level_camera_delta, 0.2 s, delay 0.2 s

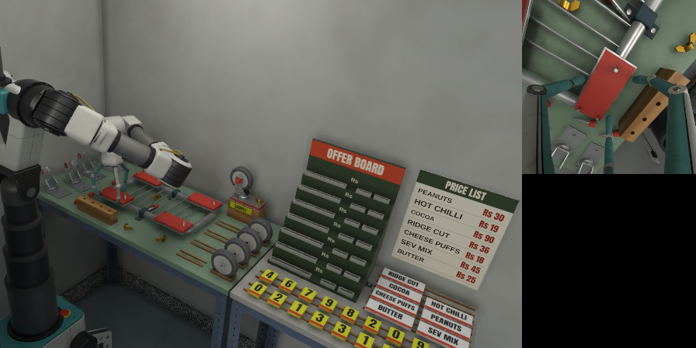R -476 934 1511, 0 100 0, -48 0 -88, 105, tips 0 -59 200, 51 29 199, -51 30 199. Base. Camera 981, 6 45 89, 99 -13 0

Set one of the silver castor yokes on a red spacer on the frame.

R500500500500500500501t500500500i500500500m500500500 B500500500
